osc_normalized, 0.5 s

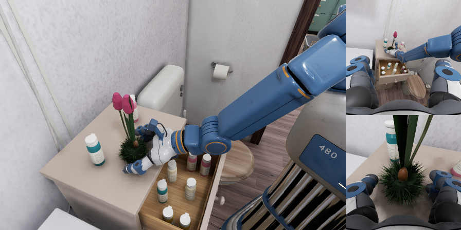R 642 -314 1029, 69 -59 -43, -65 -76 0, 92, tips 0 -59 116, 16 57 118, -16 56 117. L 491 79 1297, 22 -95 -21, -87 -29 40, 115, tips 0 72 116, 15 -71 117, -15 -71 117. Camera 751 39 1466, -40 -64 -65, -85 52 1

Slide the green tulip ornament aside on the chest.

[0.008, -0.006, -0.005, 0.000, 0.000, 0.000, -0.42, 0.000, 0.028, 0.000, -0.002, -0.029, 0.000, 0.000, -0.037, 0.000, 0.000, 0.000, 0.000, 0.000, 0.000, 0.000, -1.00, 0.000, 0.000, 0.000, 0.000, 0.000, 0.000, 0.000, 0.000, 0.000]
